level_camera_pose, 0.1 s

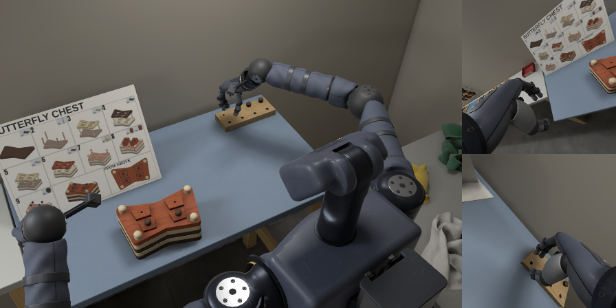R 7 1037 1250, 0 100 -1, -72 0 70, 31, tips 16 24 124, 24 69 126, 6 70 125, -10 40 66, -21 39 59. L -376 895 613, 0 100 0, 66 0 -75, 50, tips 15 -14 124, 23 -79 126, 6 -80 125, -10 -41 66, -21 -39 59. Base. Camera 1147, 1 71 71, 100 -1 0
R502759562500600499428500570031t500500500i500500500m500500500r500500500l500500500 L406724403500600500566500425050t500500500i500500500m500500500r500500500l500500500 B500500500

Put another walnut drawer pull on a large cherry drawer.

R508761574500600500433500574031r500500499
